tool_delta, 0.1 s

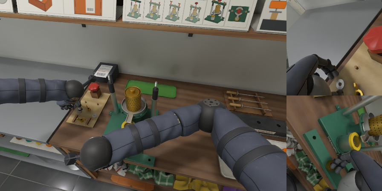R -56 528 175, 31 92 -23, 3 24 97, 43, tips 15 19 124, 25 78 126, 6 75 125, -10 40 66, -21 39 59. L -330 540 419, 0 100 0, 85 0 -53, 31, tips 15 -24 124, 23 -70 125, 6 -70 125, -10 -40 66, -22 -39 59. Base. Camera 572, 0 73 68, 100 0 0

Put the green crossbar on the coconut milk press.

R498503491496510506496t500500500i498492499m500500500r500500500l500500500 L500501499t500500500i500500500m500500500r500500500l500500500 B500500500
